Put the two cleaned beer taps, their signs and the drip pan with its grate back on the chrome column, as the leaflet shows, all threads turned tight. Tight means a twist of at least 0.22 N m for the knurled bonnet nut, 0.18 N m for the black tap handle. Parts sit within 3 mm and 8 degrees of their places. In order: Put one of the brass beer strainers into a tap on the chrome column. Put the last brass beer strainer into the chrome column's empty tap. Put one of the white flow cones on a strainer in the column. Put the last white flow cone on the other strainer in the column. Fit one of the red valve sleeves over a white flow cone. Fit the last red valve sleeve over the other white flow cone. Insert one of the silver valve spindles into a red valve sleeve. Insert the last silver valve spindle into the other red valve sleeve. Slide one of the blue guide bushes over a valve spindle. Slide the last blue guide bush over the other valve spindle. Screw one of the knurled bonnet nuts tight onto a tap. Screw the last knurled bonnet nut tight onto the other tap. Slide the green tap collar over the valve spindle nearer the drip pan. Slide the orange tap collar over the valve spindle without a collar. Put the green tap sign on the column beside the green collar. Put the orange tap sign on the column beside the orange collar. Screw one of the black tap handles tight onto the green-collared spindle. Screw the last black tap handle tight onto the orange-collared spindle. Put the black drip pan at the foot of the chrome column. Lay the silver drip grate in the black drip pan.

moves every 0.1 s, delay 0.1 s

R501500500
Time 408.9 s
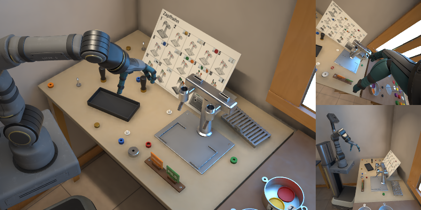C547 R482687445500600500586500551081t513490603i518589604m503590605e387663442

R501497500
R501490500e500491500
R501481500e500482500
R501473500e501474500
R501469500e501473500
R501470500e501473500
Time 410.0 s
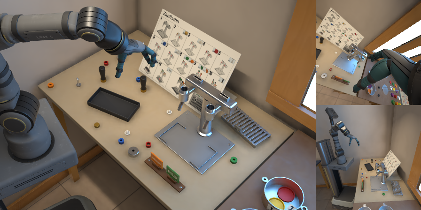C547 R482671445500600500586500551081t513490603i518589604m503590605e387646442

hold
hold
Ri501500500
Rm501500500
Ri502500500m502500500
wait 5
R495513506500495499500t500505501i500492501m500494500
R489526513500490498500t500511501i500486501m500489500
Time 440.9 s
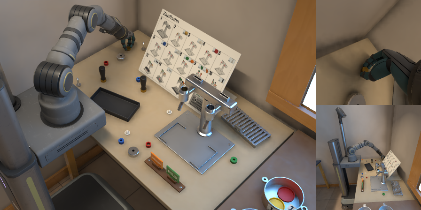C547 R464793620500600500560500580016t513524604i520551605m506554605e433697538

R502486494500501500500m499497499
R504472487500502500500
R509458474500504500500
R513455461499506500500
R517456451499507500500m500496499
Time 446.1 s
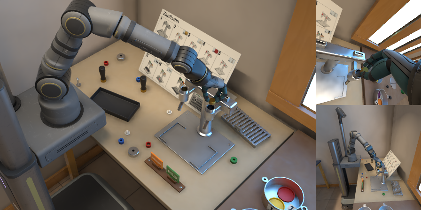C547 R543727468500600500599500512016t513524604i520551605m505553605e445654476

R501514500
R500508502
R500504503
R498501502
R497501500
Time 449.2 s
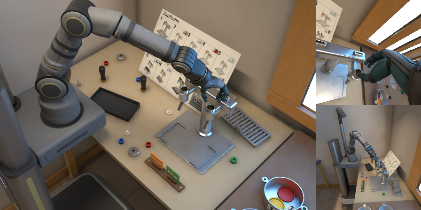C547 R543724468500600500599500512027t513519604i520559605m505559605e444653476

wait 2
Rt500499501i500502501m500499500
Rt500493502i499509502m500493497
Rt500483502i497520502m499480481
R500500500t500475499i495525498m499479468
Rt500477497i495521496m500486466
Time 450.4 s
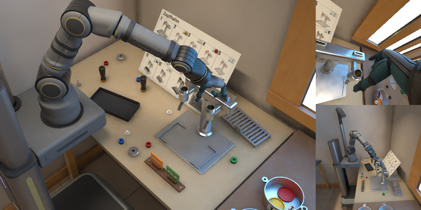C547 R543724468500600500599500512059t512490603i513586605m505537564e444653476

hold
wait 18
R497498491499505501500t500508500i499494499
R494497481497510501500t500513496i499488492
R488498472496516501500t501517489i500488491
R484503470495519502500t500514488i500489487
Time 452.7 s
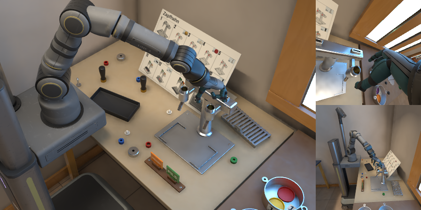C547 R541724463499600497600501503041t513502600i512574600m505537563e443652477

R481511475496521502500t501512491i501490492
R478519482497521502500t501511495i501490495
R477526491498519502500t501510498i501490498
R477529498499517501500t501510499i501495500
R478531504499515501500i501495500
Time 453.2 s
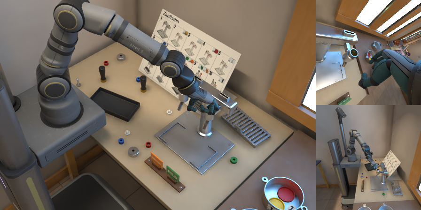C547 R531732455495600494597503474017t514519590i514560591m505537562e439651481

R479530509500514501500i500495500
R479529512499513501500t499495500i500497499m500500499
R479529514499513501500t499496500i500499500m501500500
R477530517499514500500t500501500i500499500m500500501
R475531520499515500500t501503500m500500501
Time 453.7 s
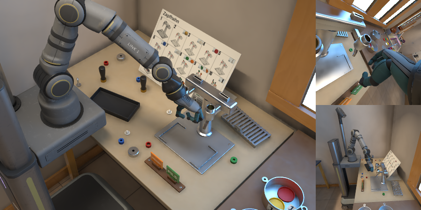C547 R522745460493600495589504455015t514519590i514557591m506537562e438652489

R470534524498517500500t501502500i500500501
R466535528498519500500t500501499i500497499m500500499
R461537530498521500500t500501500i500499500
R458536530499522499500i500498499
R454535528500522499500i500501500
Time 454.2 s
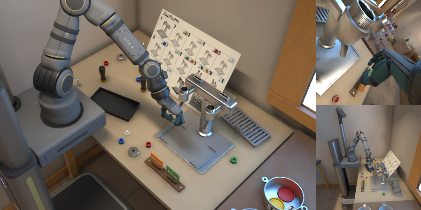C547 R507760472492600494573502432011t514522590i515555591m505537562e436660511

R452533526500522498500
R450532524501522498500m500500501
R448531523501523497500
R447531521502523496500
R447531520502522496500
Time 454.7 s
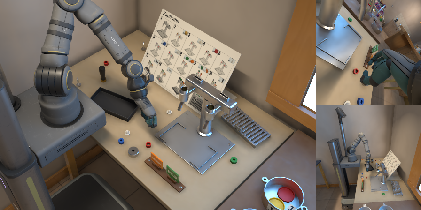C547 R485774483495600498547500412011t514523590i515556591m505536563e424669526

R451532517502520496500
R457532514502518497500
R472532509501512498500
R486529505
R497520501
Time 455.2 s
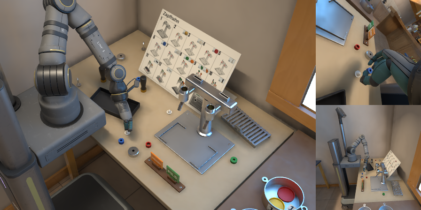C547 R469788489500600500525499403011t514523590i515556591m505536563e417678534

hold
R501503499
R501500500
hold
hold
hold
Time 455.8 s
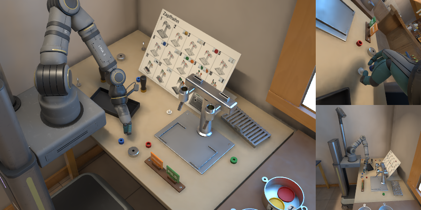C547 R469790489500600500525500403011t514523590i515556591m505536563e419680534

R501500499
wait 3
R501505500
R501511500
R501514500
R501513499
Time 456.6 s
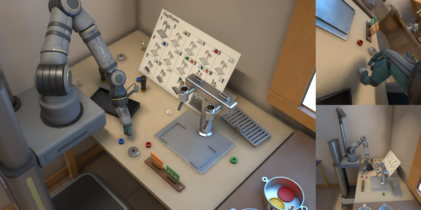C547 R469793489500600500525500403011t514523590i515556591m505536563e421682536

R500508499
hold
hold
Rt500503500i500498500
Rt500505500i500496500
R501500500
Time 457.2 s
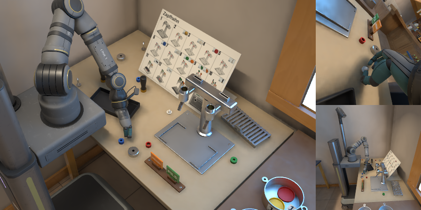C547 R469795488500600500525500403008t514525590i515555591m505536563e422684536

Ri500496500
Ri500496500
Rt500501500i500496500
Rt500501500i500495500
Rt500502500i500495500
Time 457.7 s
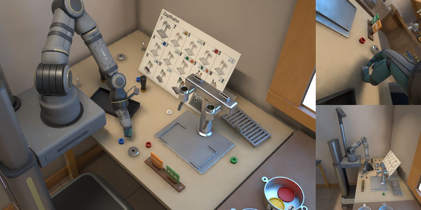C547 R469795488500600500525500403003t514528591i515549592m505536563e422684536

Rt500500499i500499499
Rm500500498
Rm500500497
Rt501503499i501497499
Rm500500498
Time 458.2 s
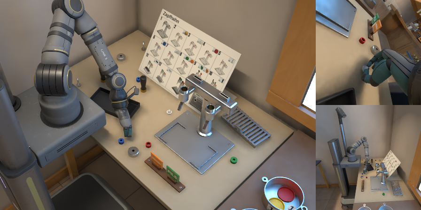C547 R469795488500600500525500403003t514527590i515549591m505537560e422684536

Rm500500498
hold
Ri500498499
hold
hold
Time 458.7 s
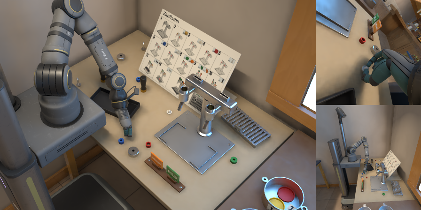C547 R469795488500600500525500403003t515527591i516549592m505537558e422684536

R501497500
R503485501500498501500
R508470503500496502500
R517456506501491504500
R525448508501486507500e494458472
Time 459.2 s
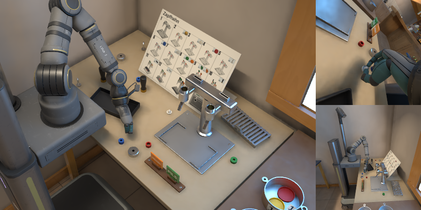C547 R471787489498600500530501404003t515528591i516549592m505537558e419677533

R531444510500481509500e496458468
R532444509499479509500e496462466
R531443508498478508500e494466466
R529442506497478507500e492469465
R527440504496477506500
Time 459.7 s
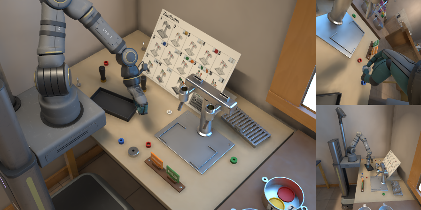C547 R484763493486599497556506417003t515528591i516549592m505537558e417661518

R526439502495477505500
R528439500494477504500
R532441500493478503500
R537447499493478502500
R541453498493478502500
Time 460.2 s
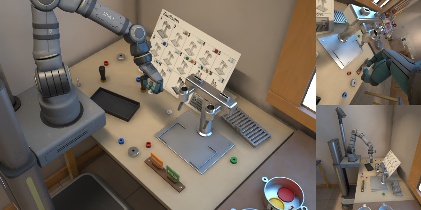C547 R496738493483597484580504440003t515528591i516549592m505537558e414652504

R544461496493477501500
R546468495493477501500
R547477494494477500500
R546485493494478499500
R538498494496482499500
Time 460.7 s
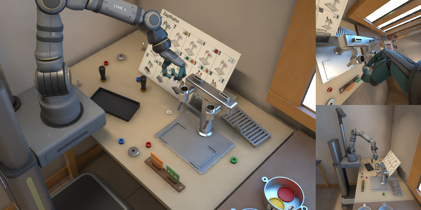C547 R515725490489595470595501469003t515528591i516549592m505537558e422651499

R527508495497487499500
R515511498
hold
hold
hold
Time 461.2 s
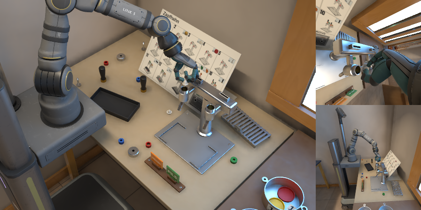C547 R522727489493594466598500480003t515528591i516549592m505537558e427652502

R500505500
R500510500
R500513500
R500512500
R500509500500499500500
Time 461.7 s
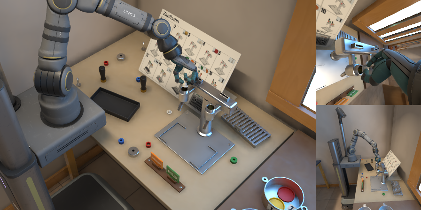C547 R522731489493594466598500480003t515528591i516549592m505537558e428653504

R500507500
R501505500
R501505500
R501504500502500500500
R500503499505500499500
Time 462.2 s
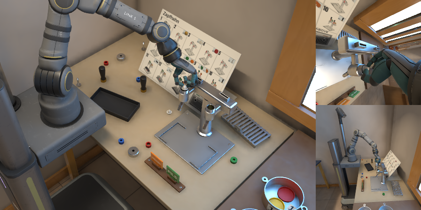C547 R522733489494594467598500481003t515527591i516549592m505537558e429654504

R500503498511500498500
R500502497517500497500
R500502497520500497500
R500501497520500497500
R500501497516500497500
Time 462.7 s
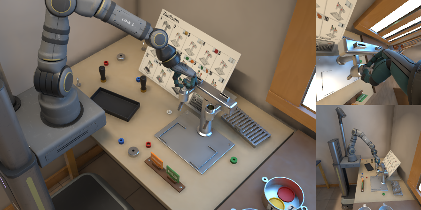C547 R522735489498599489598500481003t515527591i516549592m505537558e428650494

R500500498512500498500
R501500499507500499500
hold
hold
hold
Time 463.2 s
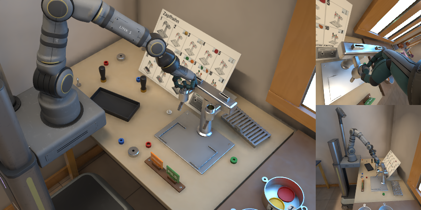C547 R522735488500600500598500481003t515527591i516549592m505537558e428649489

Rt499502499
Rt500501500i500499500
Rt500499500i500501500
Ri500502500
Rt500497500i500503500
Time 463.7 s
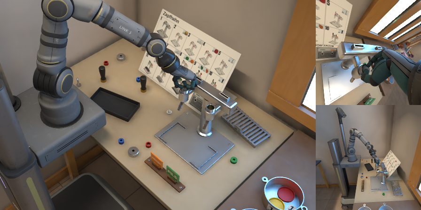C547 R522735488500600500598500481004t515527591i516549592m505537558e428649489

Rt500499500i499503500m500500502
Rm500500503
hold
R500498501t500498500i500503500
R499489503t500497500i500504500m500500501
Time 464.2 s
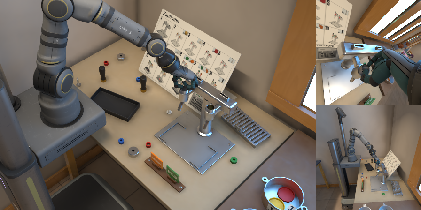C547 R522735488500600499598500481006t515526591i515553592m505536561e428649489

R497480508500498500500
R490481522501494501500m500500501
R482491537501490502500
R475507548501488503500
R473520550501487503500
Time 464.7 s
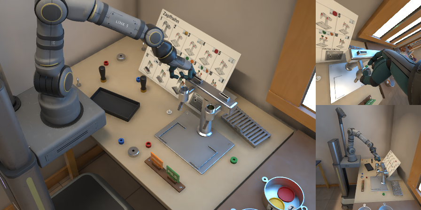C547 R517730499498600500600502490011t515523591i515556592m505536562e424647483

R476534543501488503500
R481545534501490502500
R489554524501493501500
R496559516500495500500
R502562510500496499500
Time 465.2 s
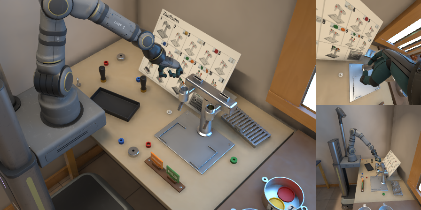C547 R510749514496600500600504504011t515523591i515556592m505536562e428650496

R504564507500496498500
R505564505500496497500
R505563504500495497500
R504560503501496498500
R503555502501496498500
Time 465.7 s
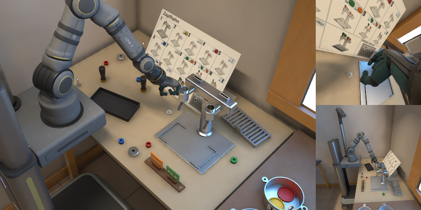C547 R512776516499600499599501511011t515523591i515556592m505536562e444663510

R501546501
R500535501
R500521500
hold
R501502499
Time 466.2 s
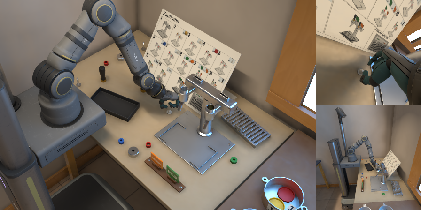C547 R512790516500600500599500513011t515523591i515556592m505536562e452673515

hold
R500500500
R500501500
R500506500
R500511500
R500514501
R500512501
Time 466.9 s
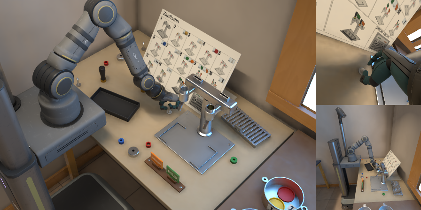C547 R512793516500600500599500512011t515523591i515556592m505536562e453676517

R500508500
hold
hold
Rt500503500i500497500
Rt500505500i500495500
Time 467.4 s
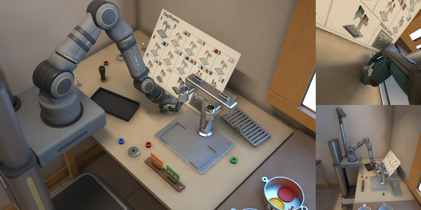C547 R512796517500600500599500513010t515523591i515556592m505536562e454678517

Ri500495500
Ri501495500
Ri501495500
Rt500501500i501495500
Rt500502500i500495500
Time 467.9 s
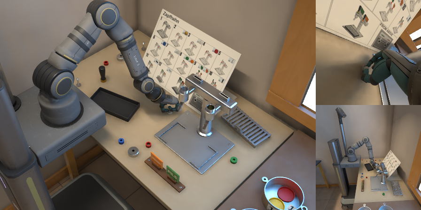C547 R512795517500600500599500513003t515527591i516549592m505536562e454678517

Rt500500499i500498499
Ri500499498m500500498
hold
Rt500503499i500497499m500500497
hold
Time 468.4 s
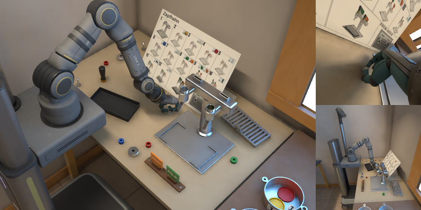C547 R512796517500600500599500513003t514527591i515548591m506537560e454678517

Rm500500498
hold
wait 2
R500497500
R500485500
R500469500
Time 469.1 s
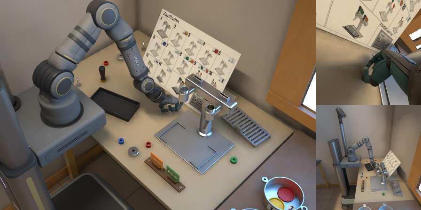C547 R512794517500600500599500513003t514527591i515548592m506537558e453677517

R500451500
R501440499
R501434498499499501500
R500432497
R500432496498499502500
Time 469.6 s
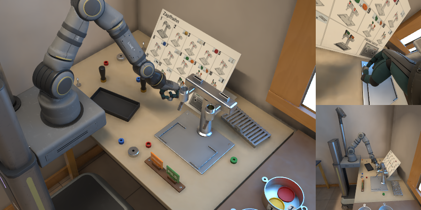C547 R512770516500600500599500513003t514527591i515548592m506537558e441659506

R501432495498498502500
R501433492497497502500
R503433489495497502500
R507435484492498502500
R512439478489499501500
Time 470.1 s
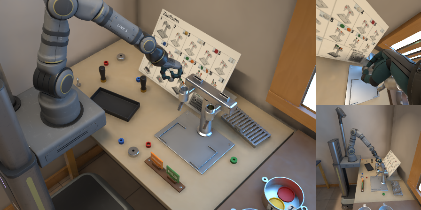C547 R512741512497600494598504517003t514527591i515548592m506537558e427648489

R521449469486501500500
R528459461485503499500
R535472454486504498500
R538482450489503497500
R540490447491502497500
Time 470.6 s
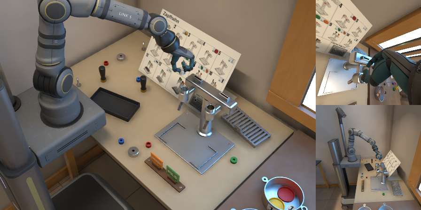C547 R524724495498597475599505513003t514527591i515548592m506537558e427648487

R540495446493501496500
R540500445494500496500
R539505447495500496500
R532511456497499496500
R523516468498499497500
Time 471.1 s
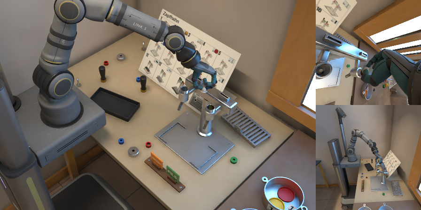C547 R540724472502594467599502512003t514527591i515548592m506537558e440652490

R513513483
R506508493499500499500
R502502499
R500500500
hold
